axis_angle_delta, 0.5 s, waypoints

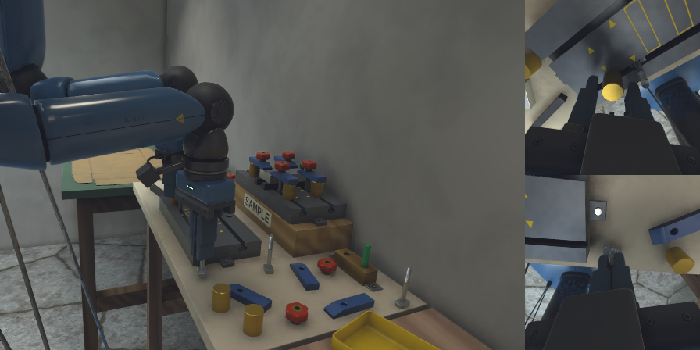R 323 -176 762, 0 0 -100, 26 -96 0, 6. L 346 79 780, -1 0 -100, -72 -70 0, 35. Base. Camera 141 -702 1046, 45 85 -27, 89 -45 8

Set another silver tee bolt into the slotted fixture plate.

right position: 1.9 1.5 1.4; rotation: 0.02 0.02 1.00 13.9; gripper: 0.0
left position: 5.8 7.1 3.0; rotation: -0.02 -0.01 -1.00 11.5; gripper: 4.2
base: 0.0 0.0 0.0
